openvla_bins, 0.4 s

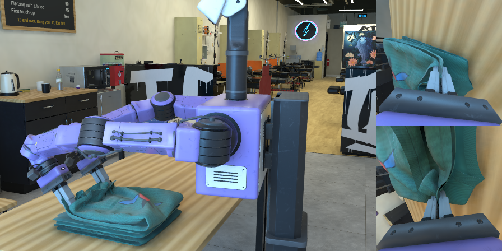R -290 212 1465, 53 85 -6, -77 51 39, 9. L -362 247 1278, 53 84 -5, -77 51 39, 8. Base. Camera 1346, 0 -98 -18

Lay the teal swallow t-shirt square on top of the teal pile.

126 131 129 128 129 125 4 126 131 129 127 129 125 13 128 128 128
